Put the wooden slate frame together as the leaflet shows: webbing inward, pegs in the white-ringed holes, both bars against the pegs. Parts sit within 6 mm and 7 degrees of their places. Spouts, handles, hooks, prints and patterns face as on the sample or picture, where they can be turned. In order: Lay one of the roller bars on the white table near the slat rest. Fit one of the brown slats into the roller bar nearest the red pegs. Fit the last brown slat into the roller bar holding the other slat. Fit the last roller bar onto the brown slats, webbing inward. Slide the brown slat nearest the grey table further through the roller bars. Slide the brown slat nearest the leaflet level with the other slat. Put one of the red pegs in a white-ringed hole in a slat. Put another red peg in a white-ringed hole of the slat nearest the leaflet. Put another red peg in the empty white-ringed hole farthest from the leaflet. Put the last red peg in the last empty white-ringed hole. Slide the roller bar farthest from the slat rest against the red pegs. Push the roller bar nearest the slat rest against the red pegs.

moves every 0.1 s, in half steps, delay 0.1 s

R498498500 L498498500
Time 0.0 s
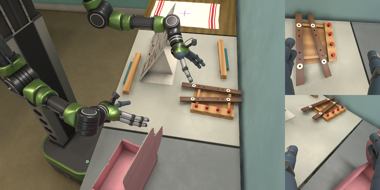C549 R477702403580552532549477416126t500425646i512574647m488574647e370667421 L543702456556566450455474415126t500575645i512426647m488426647e436664521

R498492500 L498492500
R498480500e502482498 L498480500e502482500
R498460500e502464498 L498460502e502464500
R498444502e502450498 L498444502e502450500
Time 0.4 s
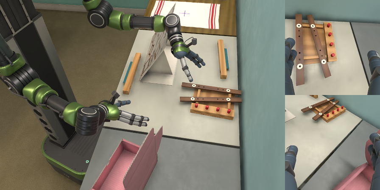C549 R477699403580552532549477416126t500425646i512574647m488574647e370665421 L543699456556566450455474415126t500575645i512426647m488426647e436662521

R498438502e502446498 L498438502e502446500
R498440502e502446498 L498440500e502446500
R498446500e502446498 L498446500e502446500
R498460500e502448498 L498460500e504446500
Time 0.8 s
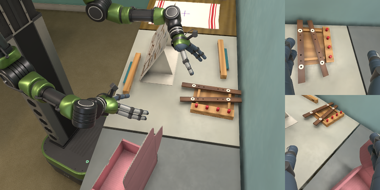C549 R477689403579552532549477416126t500425646i512574647m488574647e370656421 L543689456556566450455474415126t500575645i512426647m488426647e436653521

L498478500
hold
hold
hold
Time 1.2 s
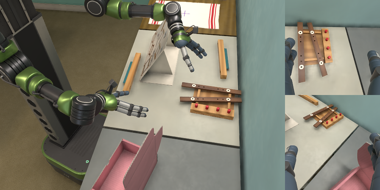C549 R477687403579552532549477416126t500425646i512574647m488574647e370651421 L543687456556566450455474415126t500575645i512426647m488426647e436649521

hold
B500501499
B502508492
B505518481
B509530468
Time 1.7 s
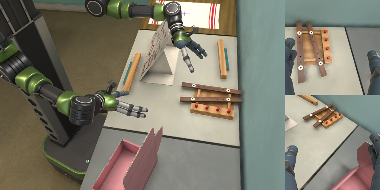C549 R476686402580551530546477414126t500425646i512574647m488574647e371651423 L544686453555566449452475416126t500575645i512426647m488426647e439649522

B512540458
B515549449
B517555443
B518559438
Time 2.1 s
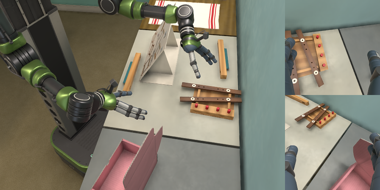C549 R478686402583552520536477409126t500425646i512574647m488574647e375651432 L551687444548566442442474422126t500575645i512426647m488426647e453649524

B519560436
B519560437
B518557440
B516551445
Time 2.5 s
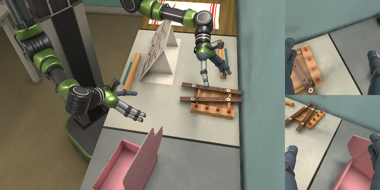C549 R480686399586552502516477404126t500425646i512574647m488574647e387651453 L561687425535566434428474436126t500575645i512426647m488426647e483649524

B513544453
B510535463
B507525474
L491494501 B504513486
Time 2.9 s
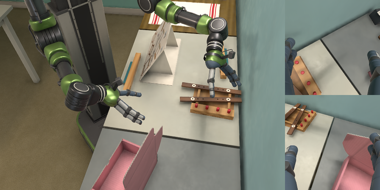C549 R481686398585552492505477403126t500425646i512574647m488574647e394651462 L564687414527566430421474445126t500575645i512426647m488426647e498649521

hold
hold
hold
hold
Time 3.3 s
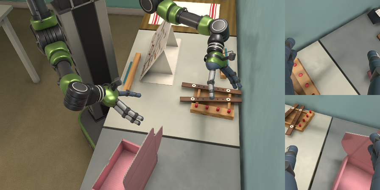C549 R480686397585552491504477403126t500425646i512574647m488574647e394651463 L563686413527566430420474446126t500575645i512426647m488426647e499649521

hold
hold
R497498507501504506500t500508500i500492500m500492500 L490500511502502499500t500491500i500509500m500509500
R489496509504510514500t500512500i500488500m500488500 L472502519503506498500t500488500i500512500m500512500
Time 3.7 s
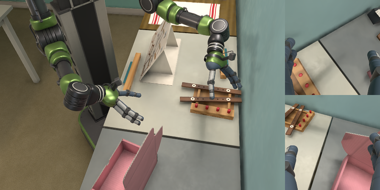C549 R481686398585552491504477403126t500427646i512571647m488571647e394651463 L564687414526566430420474446126t500573646i512429647m488429647e499649521

R478496514506516522500t500511500i500489500m500489500 L442504535508510498500t500489500i500511500m500511500
R473496517508522528500t500510499i500490499m500490499 L419508552511514495500t500489500i500511500m500511500
R472496519508526533500t500511500i500489500m500489500 L400512563515516493500t500489500i500511500m500511500
R474494518506528534500t500511500i500489500m500489500 L393514570515518493500t500489500i500511500m500511500
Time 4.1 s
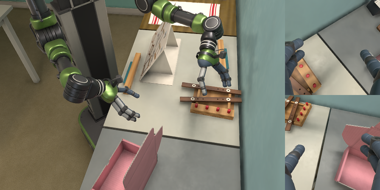C549 R477686400574565484495482402097t500442646i512556647m488556647e393652467 L552688421523570432416480450096t500557646i512444647m488444647e491652528

R475496517505528532500t500512500i500488500m500488500 L388516571517520494500t500489500i500511500m500511500
R475496517505528532500t500511500i500489500m500489500 L388516573517520494500t500489500i500511500m500511500
R475498517504530530500t500511500i500489500m500489500 L387514572519520493500t500489500i500511500m500511500
R475496517502532529500t500511500i500488500m500488500 L385514573517522494500t500489500i500511500m500511500
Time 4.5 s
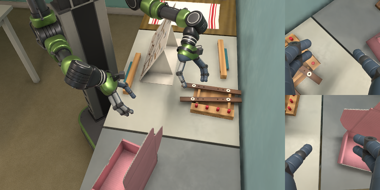C549 R472686402556579475482483403069t500456646i512542647m488542647e391653471 L532691434519576437410488459069t500544646i512457647m488457647e479653540

R475496517501530528500t500512500i500488500m500488500 L385512573517522494500t500489500i500512500m500512500
R480498517498526524500t500512500i500488500m500488500 L386514574517524494500t500492498i500507499m500507499
R484498512499518517500t500509498i500493499m500493499 L389514575518524496500t500497500i500503500m500503500
R491498508499512510500t500503500i500497500m500497500 L390516577517524497500t500492499i500506499m500506499
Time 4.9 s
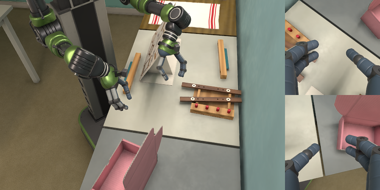C549 R468686405540586467469479407042t500470645i512529647m488529647e390653474 L512694446514581444405496470049t500533645i512467646m488467646e469652552

Rt500508498i500493499m500493499 L393520577517524497500t500483496i500513497m500513497
Rt500517495i500486497m500486497 L394524579515524498500t500495499i500504499m500504499
R498500501t500504499i500496499m500496499 L397528581515524498500t500506501i500496501m500496501
Rt500493502i500504501m500504501 L401534587515524498500
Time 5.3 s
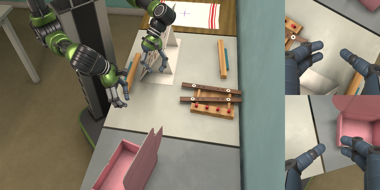C549 R467686405537587466467478408020t500482642i512520645m488520645e390653474 L494698460508586450401500484036t500526644i512473646m488473646e463649565

L407542590515526498500
Ri500505501m500505501 L415550592516526500500
L425558593514526501500
L435566596515526502500
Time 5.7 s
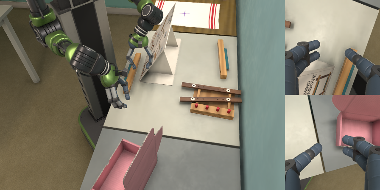C549 R467686405537587466467478408038t500472645i512526646m488526646e390653474 L479706476502590457400502499045t500532645i512469647m488469647e462644578

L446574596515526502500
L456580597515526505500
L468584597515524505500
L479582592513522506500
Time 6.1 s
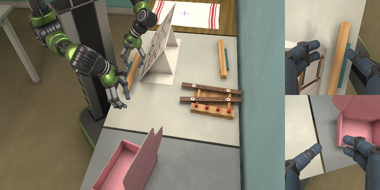C549 R467686405537587466467478408038t500472645i512527646m488527646e390653474 L471720492494594465401499514045t500532645i512469647m488469647e459641584

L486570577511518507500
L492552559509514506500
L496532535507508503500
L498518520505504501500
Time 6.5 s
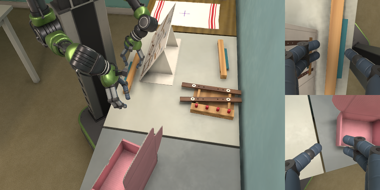C549 R467686405537587466467478408038t500472645i512527646m488527646e390653474 L468730504488595471403495523045t500532645i512469647m488469647e453640582

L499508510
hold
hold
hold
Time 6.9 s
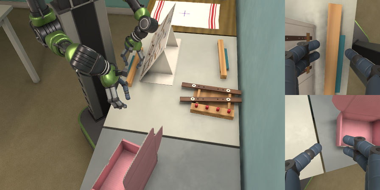C549 R467686405537587466467478408038t500472645i512527646m488527646e390653474 L468731505487595473403494524045t500532645i512469647m488469647e453640582

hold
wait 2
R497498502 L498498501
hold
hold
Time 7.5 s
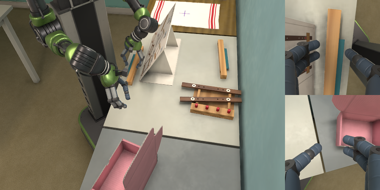C549 R467686405537587466467478408038t500472645i512527646m488527646e390653474 L468731505488595473403494524045t500532645i512469647m488469647e453640582

hold
L497510499
L497520499
L497534499
L496542500
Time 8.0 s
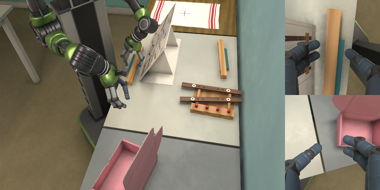C549 R467686405537586466467478408038t500472645i512527646m488527646e390653474 L468733505488595473403494524045t500532645i512469647m488469647e454641582

L496544500
L497538499t500496500i500504500m500504500
L500526500i500505500m500505500
L500516500t500496500i500505500m500505500
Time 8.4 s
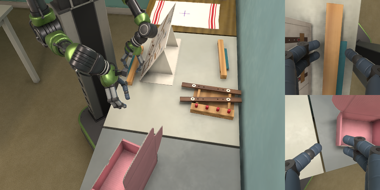C549 R467686405537587466467478408038t500472645i512527646m488527646e390653474 L468740504488595473403494524042t500530645i512471647m488471647e457643579

L500508500t500496500i500505500m500505500
Lt500496500i500505500m500505500
Lt500496500i500505500m500505500
Lt500496500i500505500m500505500
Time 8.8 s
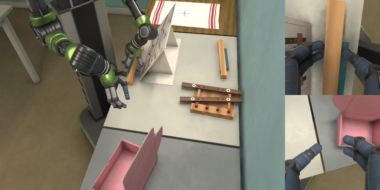C549 R467686405537587466467478408038t500472645i512527646m488527646e390653474 L468742504488595473403494524031t500525645i512477646m488477646e457643579

Lt500496500i500505500m500505500
R497500499 L499496503t500499500i500502500m500502500
R492500491500504500500 L498486501t500493498i500506498m500506498
R485498476500510500500 L495472496t500487495i500510496m500510496
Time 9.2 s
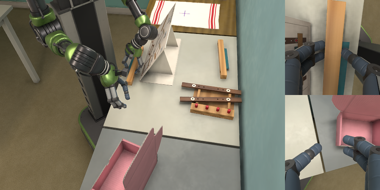C549 R467686405537587466467478408038t500472645i512527646m488527646e390653474 L468741505488596473403494524027t500523646i512479647m488479647e457643579

R471498449502520499500 L481454472498502501500t500485494i500511496m500511496
R459498425503528498500 L464442445497506502500t500485494i500511496m500512496
R447498406504536495500 L451432420495510503500t500486495i500512496
R443498399504538495500 L445428407491514505500
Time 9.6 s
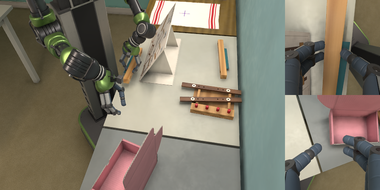C549 R461686393533587463454480414038t500472645i512527646m488527646e391653471 L463733497486595472404494526025t500521644i512480646m488480647e465643582

R450500414502532496500 L448426396489518505500
R461500432501526497500 L455430392486524504500
R475498459 L470436385480528503500
R485498479500510500500 L486444382477532500500
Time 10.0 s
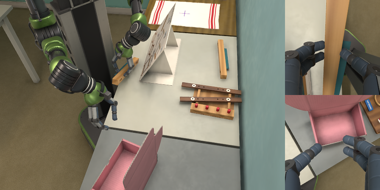C549 R454686380528587459440483422038t500472645i512527646m488527646e392652466 L455721478480592467408495539025t500521644i512480646m488480647e475648573

R493498493 L509456380475536497500
R497498499 L529468379474538495500
L552480382475536494500
L571492386476534491500
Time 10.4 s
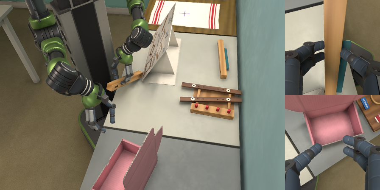C549 R453686379527587458438483423038t500472645i512527646m488527646e392652466 L459715457474587458419504558025t500521644i512479646m488480647e476652554

L587502397480528491500
L596510408484524489500
L606518421489516490500
L613522431495510491500
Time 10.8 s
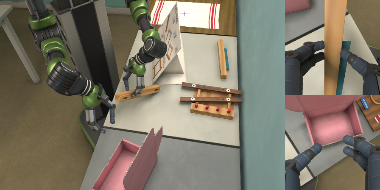C549 R453686379527587458438483423038t500472645i512527646m488527646e392652466 L475716439471584453429514569025t500521644i512479646m488480646e479653535

L618528444501502495500
L620530455510494496500
L612532469518482498500
L599532482523474500500
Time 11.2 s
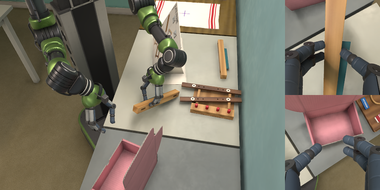C549 R453686379527587458438483423038t500472645i512527646m488527646e392652466 L495722430474586456428513568025t500521644i512479646m488480646e488650519

L579530494524466502500
L563526504524462502500
L549524507524460504500
L541524510524458504500
